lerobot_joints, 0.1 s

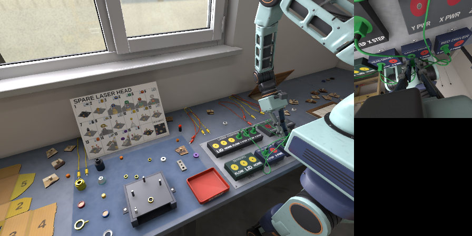R joints -15 55 -25 121 19 51 -26, 231 -57 72, -65 -1 -76, 0 -100 1, 13. Torso joints 452. Base. Camera -118 592 587, 76 -32 -57, -41 -91 -4
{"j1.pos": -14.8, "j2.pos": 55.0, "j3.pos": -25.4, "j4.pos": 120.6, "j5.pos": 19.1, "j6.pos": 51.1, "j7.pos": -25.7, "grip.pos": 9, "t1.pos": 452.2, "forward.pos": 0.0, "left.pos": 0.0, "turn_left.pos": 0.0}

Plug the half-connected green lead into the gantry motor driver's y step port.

{"j1.pos": -14.7, "j2.pos": 54.9, "j3.pos": -25.4, "j4.pos": 121.2, "j5.pos": 19.1, "j6.pos": 50.7, "j7.pos": -25.8, "grip.pos": 0, "t1.pos": 452.2, "forward.pos": 0.1, "left.pos": -0.1, "turn_left.pos": 0.0}
